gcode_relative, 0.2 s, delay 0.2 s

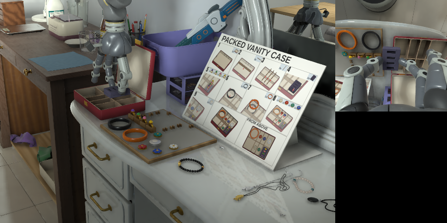R 550 292 116, -1 -1 -100, -14 99 -1, 41, tips 0 -34 176, 30 99 175, 0 31 178, -30 95 176. Camera 101 -1038 613, 39 83 -39, 91 -42 2

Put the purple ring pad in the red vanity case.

G91 G1 X-1.5 Y3.8 Z-21.5 A0.0 B0.0 C0.0 S26.7
